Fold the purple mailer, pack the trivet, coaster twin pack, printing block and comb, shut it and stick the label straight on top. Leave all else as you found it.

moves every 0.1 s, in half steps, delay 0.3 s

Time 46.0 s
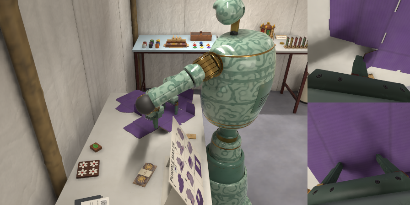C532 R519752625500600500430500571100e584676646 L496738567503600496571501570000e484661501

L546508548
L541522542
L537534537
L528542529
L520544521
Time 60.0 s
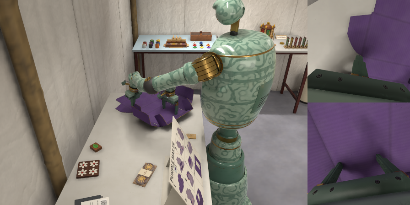C532 R519752625500600500429500571101e584676647 L457734622485598515570500571000e488664548

L550494454500500500500e484498443
L552506453
L550514454499500498500
L550524454499500498500
L546534459500502498500
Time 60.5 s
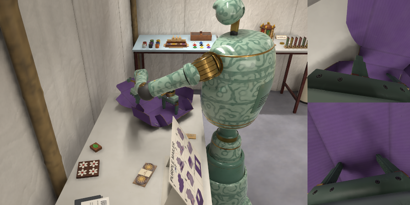C532 R519752625500600500429500570101e584676646 L466727613482597517570500571000e483663532

L537540465
L527542473499500498500
R501516502 L514536485
L505524495
L498520501
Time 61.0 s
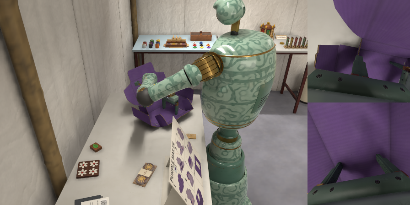C532 R519752625500600500429500570101e584676646 L478731603481596518570501571000e484666522

hold
hold
L498516500
L501514494
L505516489
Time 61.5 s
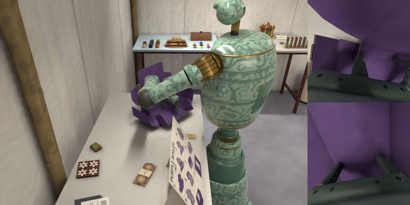C532 R519752625500600500429500570101e584676646 L479732602481597518570501571000e484666521

L507516487
L506516491
hold
hold
hold
